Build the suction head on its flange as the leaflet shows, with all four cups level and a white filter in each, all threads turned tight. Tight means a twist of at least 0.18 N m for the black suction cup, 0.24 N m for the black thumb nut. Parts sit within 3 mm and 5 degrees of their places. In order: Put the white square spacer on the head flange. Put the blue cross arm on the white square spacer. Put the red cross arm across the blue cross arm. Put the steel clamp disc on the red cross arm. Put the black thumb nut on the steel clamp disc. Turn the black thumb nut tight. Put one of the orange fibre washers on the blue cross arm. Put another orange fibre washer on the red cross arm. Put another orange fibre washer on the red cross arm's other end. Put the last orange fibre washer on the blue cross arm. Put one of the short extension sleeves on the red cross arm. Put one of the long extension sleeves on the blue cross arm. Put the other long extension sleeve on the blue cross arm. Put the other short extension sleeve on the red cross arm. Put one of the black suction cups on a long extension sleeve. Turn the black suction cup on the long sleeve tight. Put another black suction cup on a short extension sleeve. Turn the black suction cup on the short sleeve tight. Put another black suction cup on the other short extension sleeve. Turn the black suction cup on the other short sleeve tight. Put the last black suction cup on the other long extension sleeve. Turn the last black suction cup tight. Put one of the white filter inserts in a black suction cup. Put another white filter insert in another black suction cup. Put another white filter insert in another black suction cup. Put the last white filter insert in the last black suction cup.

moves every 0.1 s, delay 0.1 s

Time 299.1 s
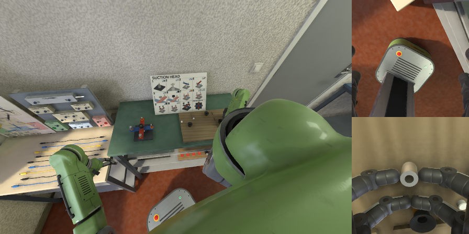C552 R598680384500600500495500400018t518482630i518516631m482507631r482493631e561616316 L405669287500600500544500590126t518574647i518426647m482426647r482574647e446625225 E465552

Rt500501500i500499500m500499500r500501500
Rt500502499i500496498m500496498r500504498
Rt500504497i500492495m500493495r500507495
Rt500505497m500492495r500508495
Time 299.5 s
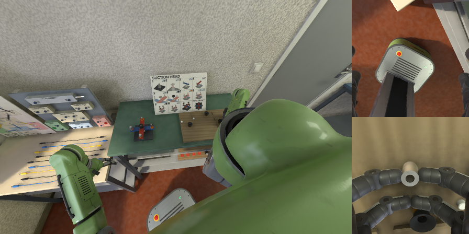C552 R598680384500600500495500400014t518485631i518515631m482507631r482494631e561616316 L405669287500600500544500590126t518574647i518426647m482426647r482574647e447625225 E465552

Rt500507497i500491496m500491495r500509495
hold
hold
Rt500505497
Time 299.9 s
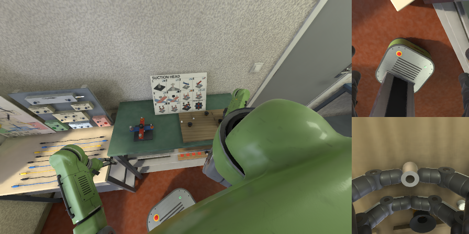C552 R598680384500600500495500400012t518486630i518514630m482506630r482494630e561616316 L405669287500600500544500590126t518574647i518426647m482426647r482574647e446625224 E465552

R500497499
R499491499
R497483498
R488478497
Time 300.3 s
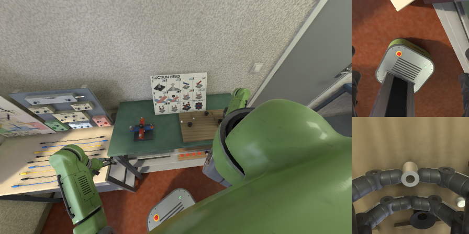C552 R598678384500600500495500400012t518486630i518514630m482506630r482494630e560615316 L405669287500600500544500590126t518574647i518426647m482426647r482574647e446625224 E465552

R478477495
R464480493
R453483492
R447487492
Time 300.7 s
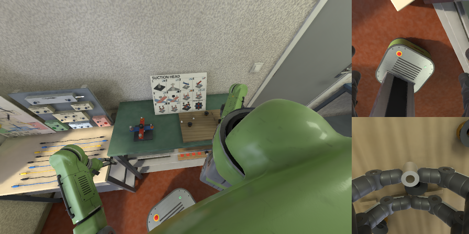C552 R587670382500600501495501400012t518486630i518514630m482506630r482494630e556615312 L405669287500600500544500590126t518574647i518426647m482426647r482574647e446625225 E465552

R446489492
R446492491
R445493491
R445494491499501501500
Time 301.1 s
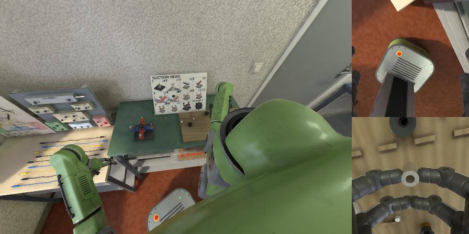C552 R565665379501600501495501400012t518486630i518514630m482506630r482494630e546617306 L405669287500600500544500590126t518574647i518426647m482426647r482574647e447625225 E465552

R445493491
R446494491
R445494491500500501500
R446494491
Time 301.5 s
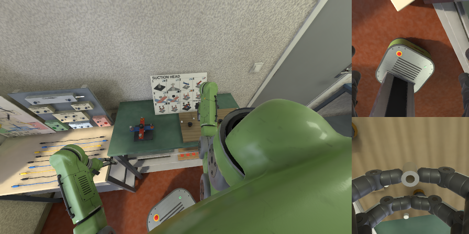C552 R543663376501600500494500400012t518486630i518514630m482506630r482494630e538618301 L405669287500600500544500590126t518574647i518426647m482426647r482574647e447625225 E465552

R446494491
R446493491
R446494491
R446494492
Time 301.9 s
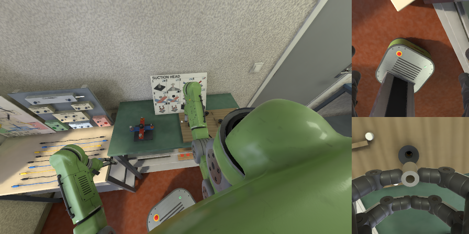C552 R520660372501600500494500400012t518486630i518514630m482506630r482494630e532618299 L405669287500600500544500590126t518574647i518426647m482426647r482574647e447625225 E465552

R447493492
R447493491500501501500
R447493491
R447494492
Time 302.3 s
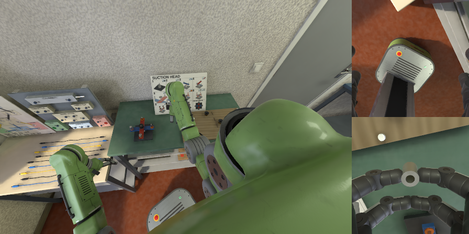C552 R498658369501600500493500400012t518486630i518514630m482506630r482494630e525617300 L405669287500600500544500590126t518574647i518426647m482426647r482574647e447625225 E465552

R447494492
R447495491
R447495491
R448497491
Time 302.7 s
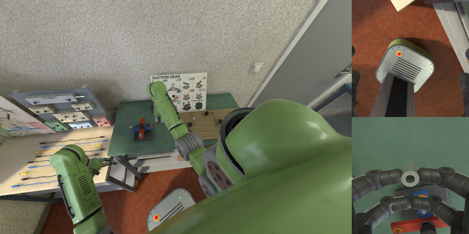C552 R476656366501600500493500400012t518486630i518514630m482506630r482494630e516616303 L405669287500600500544500590126t518574647i518426647m482426647r482574647e447625225 E465552

R451499492500501501500
R463504494
R477507496
R490505498
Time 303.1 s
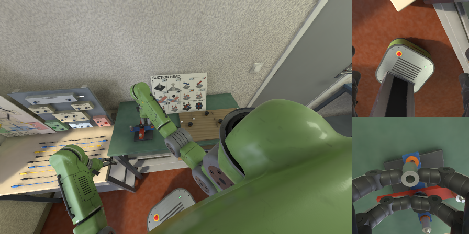C552 R458657363501600500492500400012t518486630i518514630m482506630r482494630e506615306 L405669287500600500544500590126t518574647i518426647m482426647r482574647e447625225 E465552

hold
hold
hold
hold
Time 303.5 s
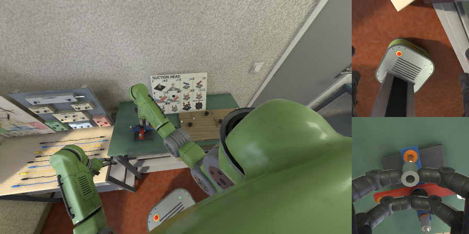C552 R456658363500600500492500400012t518486630i518514630m482506630r482494630e504616306 L405669287500600500544500590126t518574647i518426647m482426647r482574647e447625224 E465552

hold
hold
R502500500
hold
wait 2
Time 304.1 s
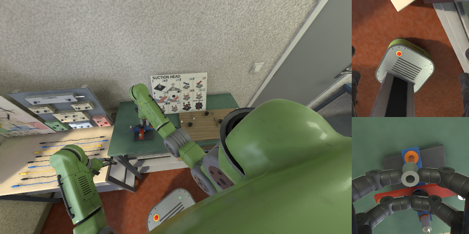C552 R457658363500600500492500400012t518486630i518514630m482506630r482494630e505616306 L405669287500600500544500590126t518574647i518426647m482426647r482574647e447625224 E465552

R500500498
R500502497
R500505497
R500508499
